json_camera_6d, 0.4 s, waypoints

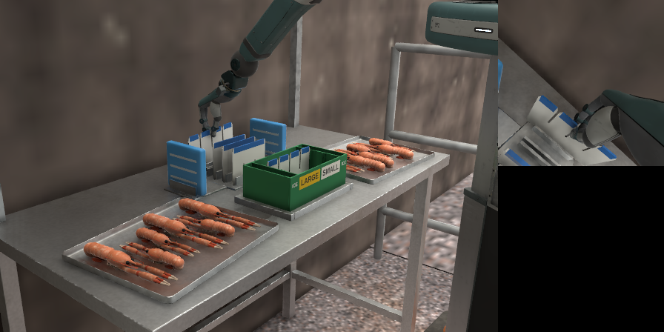R -110 -98 1563, -1 95 32, -76 -22 61, 0, tips 15 39 124, 24 53 126, 6 54 125. Base. Camera 522, 0 -95 -32
{"arm": {"position": [-0.110, -0.098, 1.563], "rotation": [-0.650, 0.238, -0.721, -0.760, -0.216, 0.613], "gripper": 0.000, "thumb": [0.015, 0.039, 0.124], "index": [0.024, 0.053, 0.126], "middle": [0.006, 0.054, 0.125]}, "base": [0.000, 0.000, 0.000]}

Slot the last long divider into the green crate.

{"arm": {"position": [-0.109, -0.175, 1.537], "rotation": [-0.650, 0.239, -0.721, -0.760, -0.214, 0.614], "gripper": 0.000, "thumb": [0.015, 0.044, 0.123], "index": [0.023, 0.049, 0.125], "middle": [0.006, 0.052, 0.124]}, "base": [0.000, 0.000, 0.000]}
